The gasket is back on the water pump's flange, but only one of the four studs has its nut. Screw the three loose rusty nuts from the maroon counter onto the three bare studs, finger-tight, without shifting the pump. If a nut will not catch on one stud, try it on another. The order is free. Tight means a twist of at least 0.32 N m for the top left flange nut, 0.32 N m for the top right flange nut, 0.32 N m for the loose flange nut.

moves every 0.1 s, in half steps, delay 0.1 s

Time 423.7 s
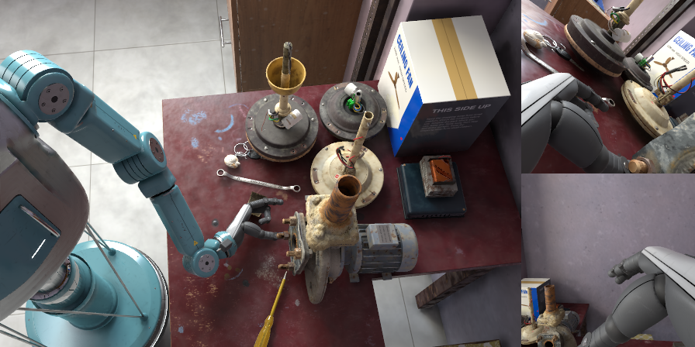C566 R431677243540560569590460483096t515488623i521606624m504606625e337708201 L511804353599515505508484402050t512497625i515407626m506456574e434752370

L504476503t508502500
L505478491t507506500
L504484483t504507499
L503490477t501507499
L501498476t498505499
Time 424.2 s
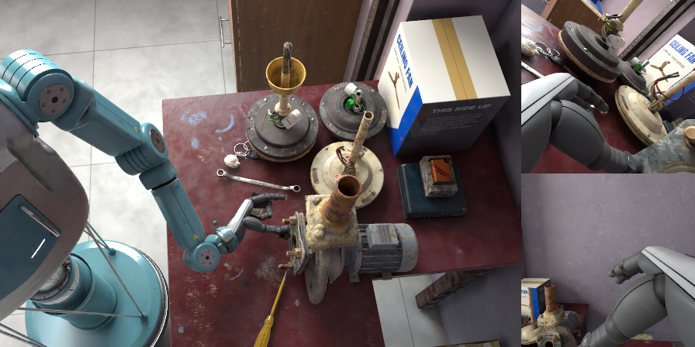C566 R431677243540560569590460483096t515488623i521606624m504606625e337707201 L512799352599515506508483402051t521498625i515407626m506456574e435752372

L499508476t496504499
L498516482t495501500
L497520492t495499500
L496522500
L497520510t497497500
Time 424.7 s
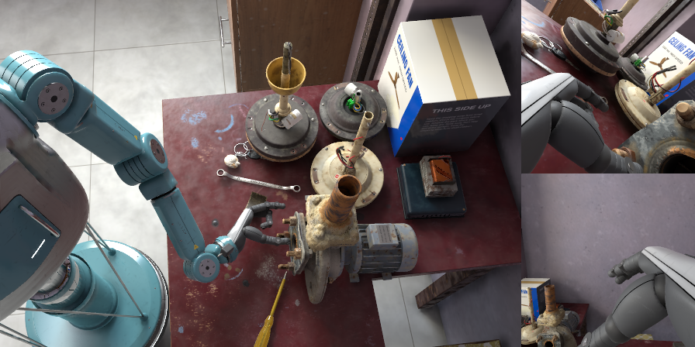C566 R431677243540560569590460483096t515488623i521606624m504606625e337707201 L512802348599515505508483402057t516503624i515407626m506456574e435752365

L496516519
L497508527t497494501
L499498528t499493501
L501488524t501492501
L502480518t504493501
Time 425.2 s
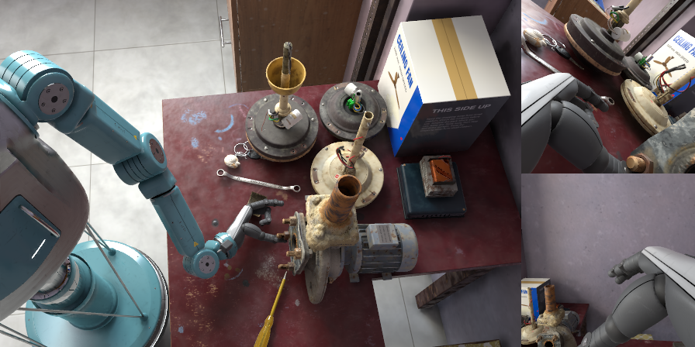C566 R431677243540560569590460483096t515488623i521606624m504606625e337708201 L511804352599515505508483402056t509502624i515407626m506456574e435752369

L505476507t507495501
L505474495t509499501
L506480483t510503501
L505486475t508507500
L503496471t505509500
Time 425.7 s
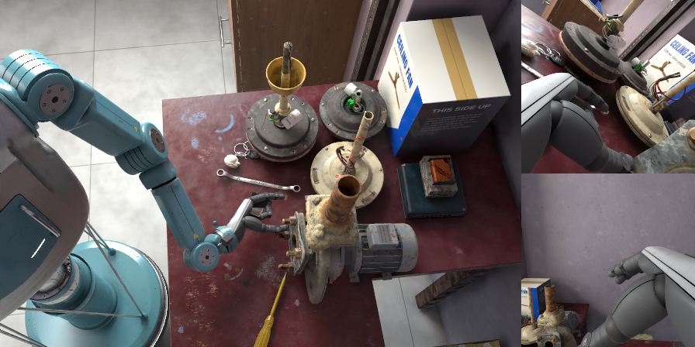C566 R431677243540560569590460483096t515488623i521606624m504606625e337707201 L512800353599515506508484402044t516490625i515407626m506456574e435752372

L503506471t502512499
L499516478t498512499
L498522486t495510498
L496524500t494506499
L497520510t494502499
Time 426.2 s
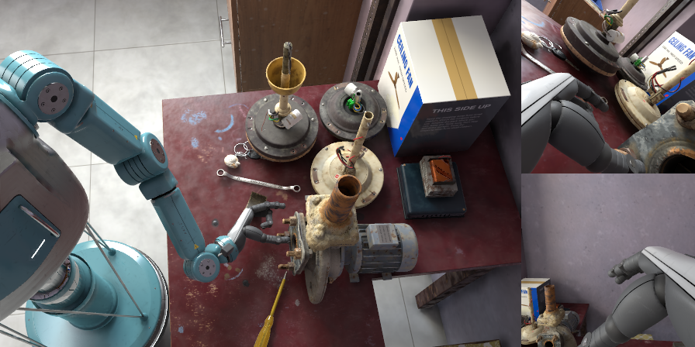C566 R431677243540560569590460483096t515488623i521606624m504606625e337708201 L512802348599515505508483402058t519504624i515407626m506456574e435752365

L496514519t495499500
L497506523t497497500
L498502518t499495501
Lt500493501
Lt502493501
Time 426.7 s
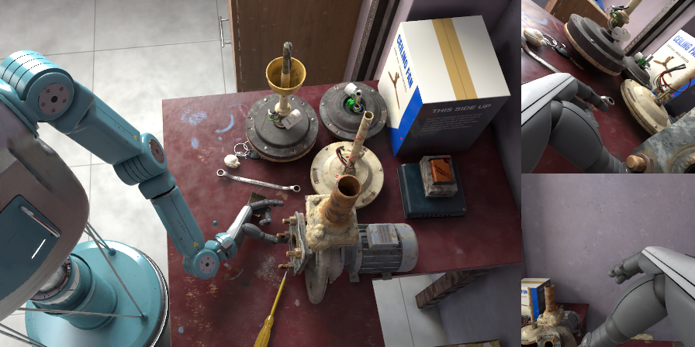C566 R431677243540560569590460483096t515488623i521606624m504606625e337707201 L511805352599515505508483402060t511506623i515407626m506456574e435752367

Lt504492501
Lt505493501
Lt505493501
Lt506494501
Lt506495501
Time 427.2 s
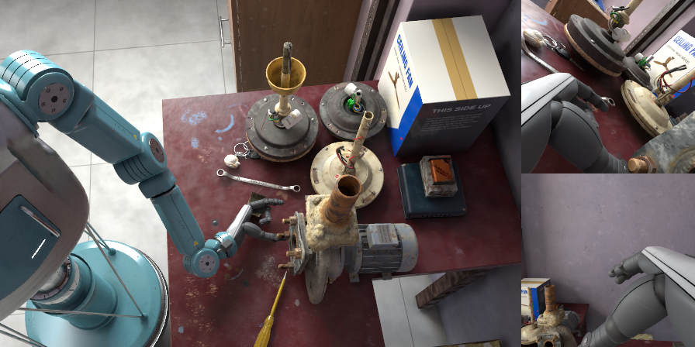C566 R431677243540560569590460483096t515488623i521606624m504606625e337707201 L511805352599515505508484402054t512500624i515407626m506456574e435752367

L501494508t507497501
L502488514t507498501
L503482512t507499501
L504476503t508502501
L503478494t507505500
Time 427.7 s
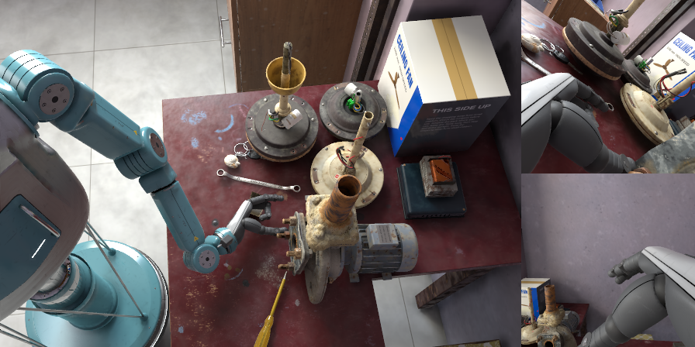C566 R431677243540560569590460483096t515488623i521606624m504606625e337707201 L512802354599515506508484402048t514494625i515407626m506456574e435752372

L504482485t505506500
L504490479t501506499
L503496475t499506499
L501504476t497505499
L498512480t496502499
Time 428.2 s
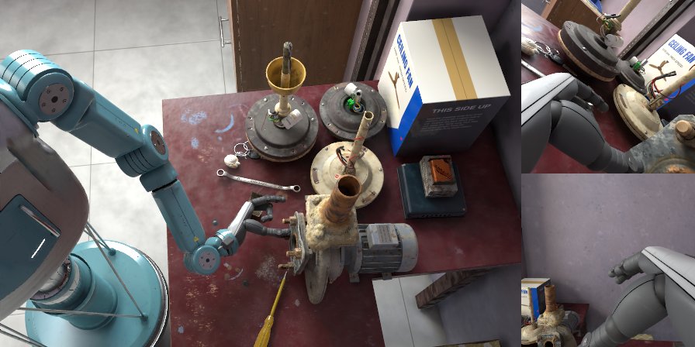C566 R431677243540560569590460483096t515488623i521606624m504606625e337707201 L513799350599515505508483402054t520500625i515407626m506456574e436752369

L497518488t495500500
L496522497t495498500
L497520504t496498500
L498518514t496497500
L496514521t496495501
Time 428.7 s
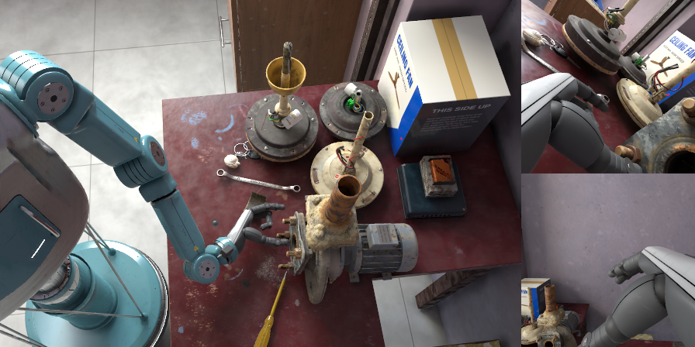C566 R431677243540560569590460483096t515488623i521606624m504606625e337707201 L512804348599515505508483402058t516504624i515407626m506456574e435752365

L497506527
L497498529t500493501
L497494529t502493501
L495504509t505494501
L490518483t504498500
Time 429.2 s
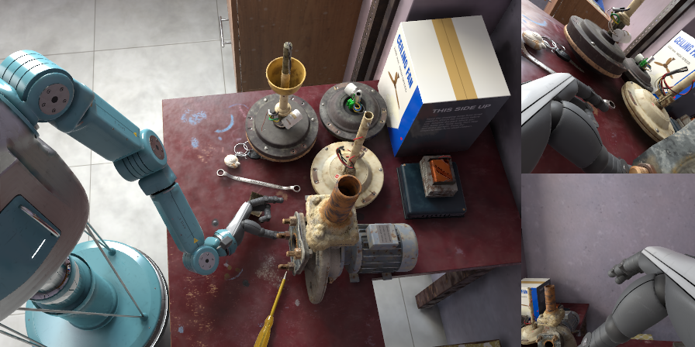C566 R431677243540560569590460483096t515488623i521606624m504606625e337707201 L511805354599515505508483402052t512498625i515407626m506456574e434752370

L492512465t502502500
L499496458
L506476467
L508464479t501499500i500501500
L506470483t501499500
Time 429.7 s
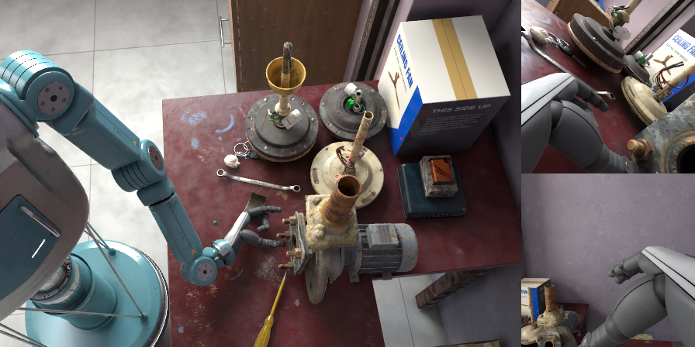C566 R431677243540560569590460483096t515488623i521606624m504606625e337707201 L511803346599515505508483402053t515500625i515407626m506456574e435752364

L504486479t500494501i500506501m500500499
L501494476t500498500i500503500m500500501
L501496478t500497500i500503500
L502496482t500499499i500501499m500500501
L500498486498500500500t500497499i500504499
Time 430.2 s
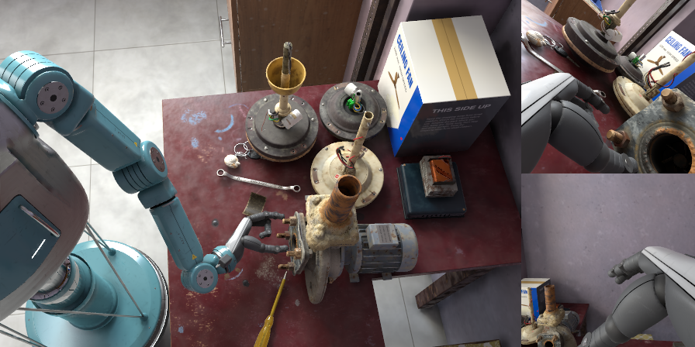C566 R431677243540560569590460483096t515488623i521606624m504606625e337707201 L511800341599515505508483402047t515495625i515411626m506456574e436752361

L501500492470496498500t500492500
L500500498433490496500t500494500i500506500
L500500502413486496500t500495500i500506500
L500500500411486495500t500495500i500506500e471508558
L500500500411486495500t500492500i500505500
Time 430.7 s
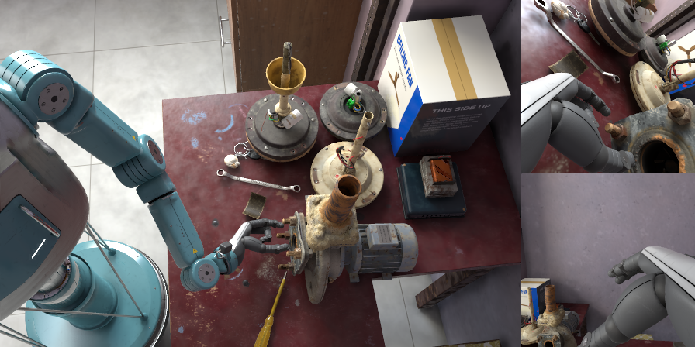C566 R431677243540560569590460483096t515488623i521606624m504606625e337708201 L512800339599515506514439422036t515488624i515419625m506456574e432753370

L500500500411488495500t500497500i500505500
L500500502411488495500t500497500i500505500
L500500500411486495500t500501500i500501500
L500500500411486495500t500496500i500504500m500500499
L500500500411488495500t500499500i500500501m500501500e455496548
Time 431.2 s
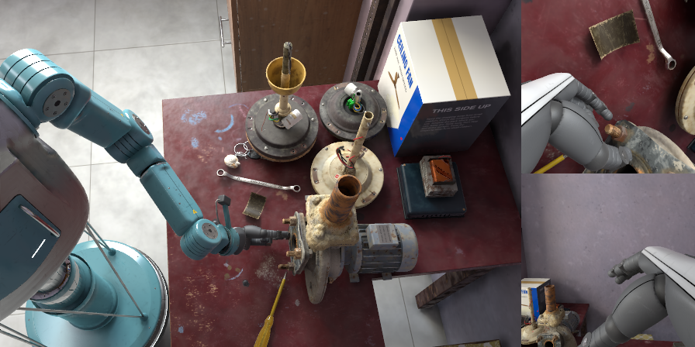C566 R431677243540560569590460483096t515488623i521606624m504606625e337708201 L512800339599514506515401496028t515483624i515424625m506456574e423753385

L500500500411488495500t500498500i500502500
L500500500413488494500t500492499i500508499m500500498
L500500500441492497500t500499500i500501500m500499500
L500500500476498499500
Lm500500501
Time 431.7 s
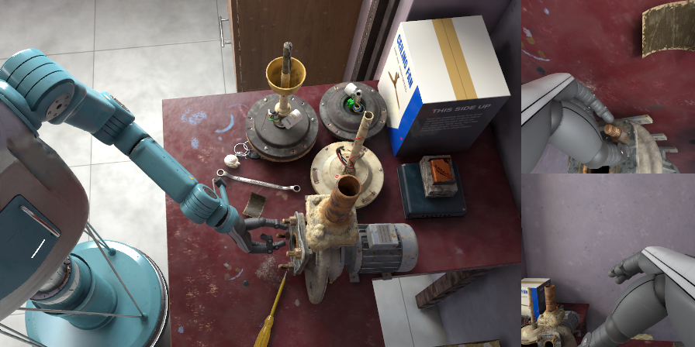C566 R431677243540560569590460483096t515488623i521606624m504606625e337708201 L512800339599515507508421560021t515478624i515429625m506456573e414752393

L500500500
L500500500500500500500t500499500i500503500
L500500500482498498500t500497500
L500500500457494497500t500493499i500507499m500500498
L498500500445492496500t500497500i500502500m500500501
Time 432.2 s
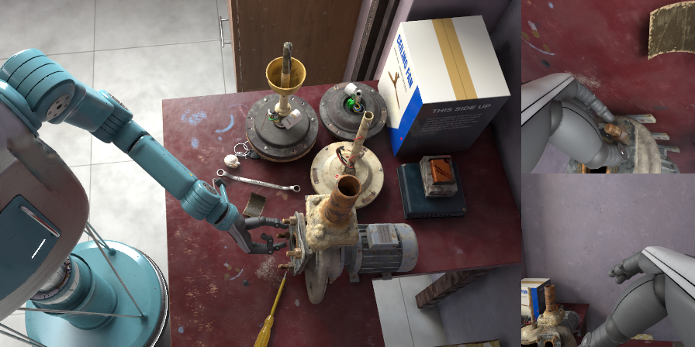C566 R431677243540560569590460483096t515488623i521606624m504606625e337708201 L512800339599515506506431572020t515478624i515430626m506457574e412752393

L500500500445492496500t500497499i500504499m499500500
L504502500462494499500t500501500i499500500m500500501
L508502501t500499500i500502500
L508500501t500496499i500505499m500500498
Lt500494499i501506499m500500497
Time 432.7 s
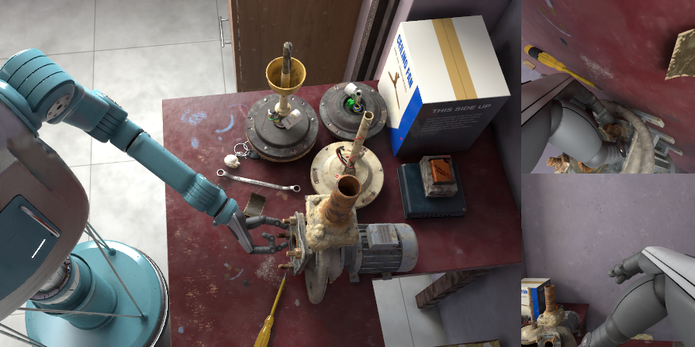C566 R431677243540560569590460483096t515488623i521606624m504606625e337708201 L513800340599515506501454589015t515475624i515433625m506457574e411752393

Lt500500501i500498500m500500501
Lt500502501i500498501
Lt500499501i500501501
Lt500496500i500503500
Lt500495500i500505500
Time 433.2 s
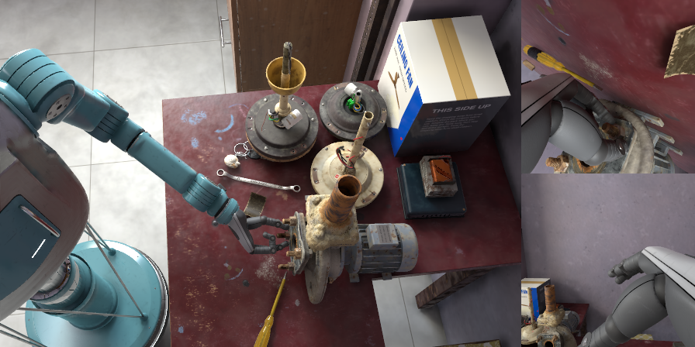C566 R431677243540560569590460483096t515488623i521606624m504606625e337708201 L513800339599515506501453588011t515472624i516435625m506457574e411752393

Lt500495500i500505500
Lt500496500
Lt500498499i500502499
Lt501494498i501505498m500500497
L500500500502500500500
L500500500534506502500t500493498i501507498m500500497
L500502498577512505500m500500497e523500493
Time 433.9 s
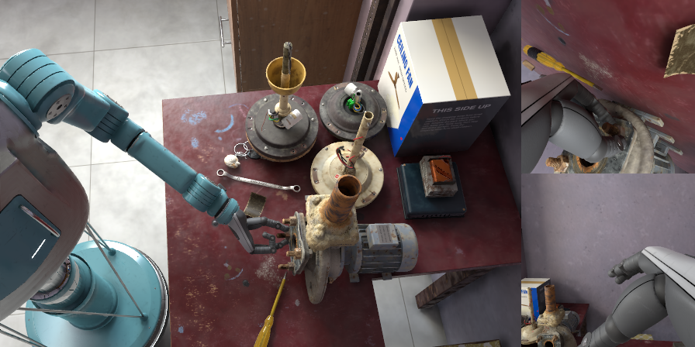C566 R431677243540560569590460483096t515488623i521606624m504606625e337708201 L513800340599515506502450587006t516469624i516438625m507456572e412752394

L500502498599516506500m500500497
L500500500605516506500m500500497
L500500500605516506500e550506460
L500500500605514506500i501505499m500500497
L500500500605514506500
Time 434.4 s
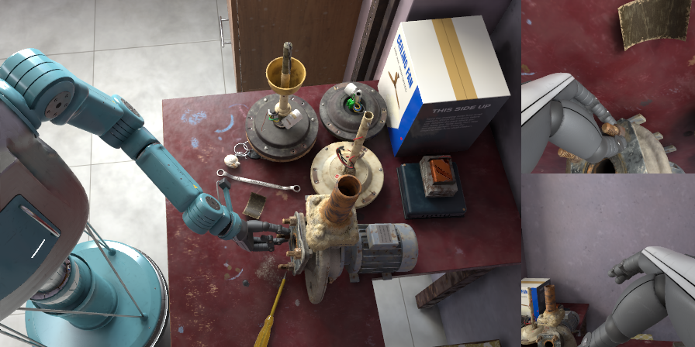C566 R431677243540560569590460483096t515488623i521606624m504606625e337708201 L513800339599515505514402513006t516469624i516439625m507456568e424753385

L500498500605516506500
L500498500605516506500m500499498
L500500500605514506500
L500500500605514506500
L502498500601514506500t498495499i501506498
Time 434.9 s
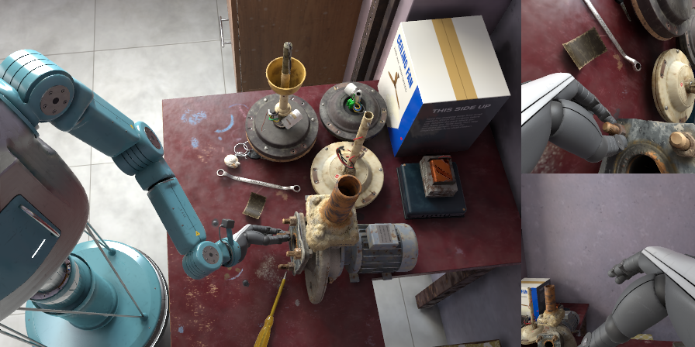C566 R431677243540560569590460483096t515488623i521606624m504606625e337707201 L513800339599515505514437424007t518469624i515438626m507455565e435752368

L502496502569510504500t498498499i501504499
L502500500528504501500t499500500i500501500
L500502500t500502500i500499500
Lt500502500i500498500
Lt500503500i500498500
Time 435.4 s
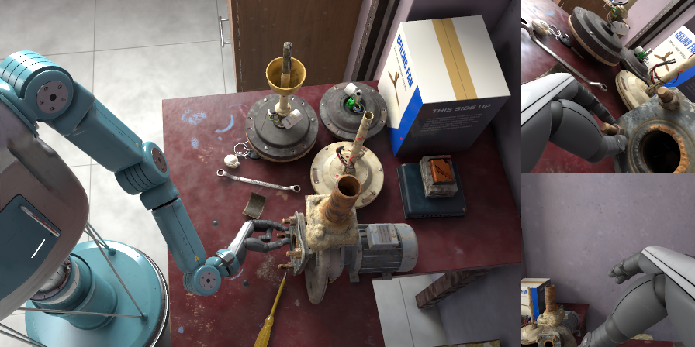C566 R431677243540560569590460483096t515488623i521606624m504606625e337707201 L513800339599515506510473404009t517470624i515436626m507455565e437751361

Lt500505500i500495500m500500501
Lt499505500i500492499m500499503
Li499492499m500501506
Lt498503500i499496500m500501507
Li500500501m500501506
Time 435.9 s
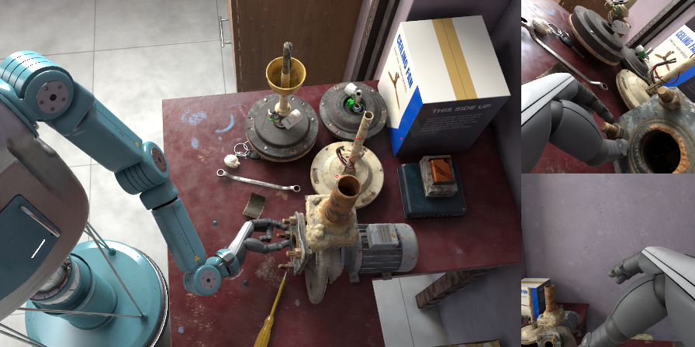C566 R431677243540560569590460483096t515488623i521606624m504606625e337707201 L513800339599515506510473404019t517475624i515428625m507456569e437751361

L496500500
L492500499498500500500i500502500
L492500499466496498500
L496500500425490497500
L500500502403486495500e471510564
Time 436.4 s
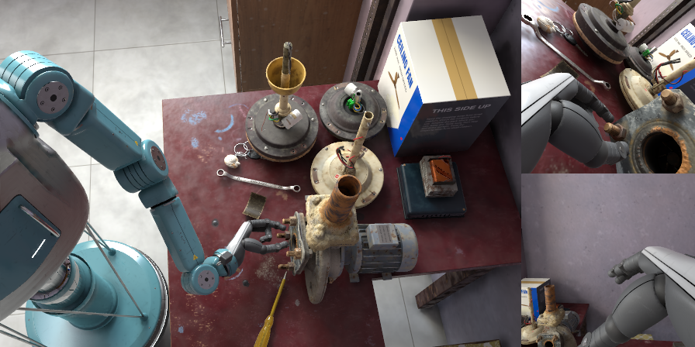C566 R431677243540560569590460483096t515488623i521606624m504606625e337708201 L511800339599515505511456411019t515477624i515430626m507456573e435752367

L500500500399484494500m499500501
L500500500399484494500
L500500500397484494500
L500500500397486494500
L500500500399486494500
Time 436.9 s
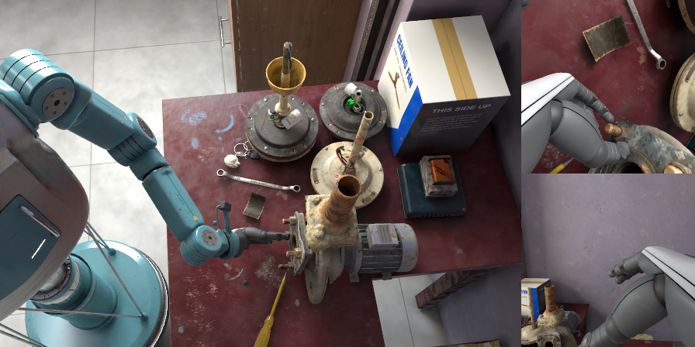C566 R431677243540560569590460483096t515488623i521606624m504606625e337708201 L512800339599515506515402487019t515477624i515430625m506456574e425753385

L500500500399486494500e447494549
L500500500401486494500
L498500500433490496500
L498500500474496499500
L500502500
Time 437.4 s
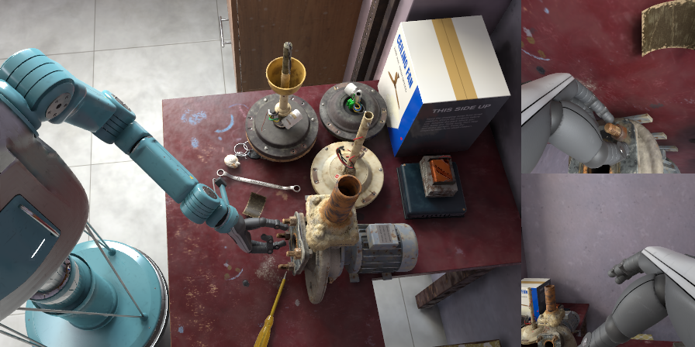C566 R431677243540560569590460483096t515488623i521606624m504606625e337707201 L511799339599515506508421560019t515477624i515430625m506456574e415752393

L500502500500502500500
L500502500
hold
hold
hold
L500500500504500500500
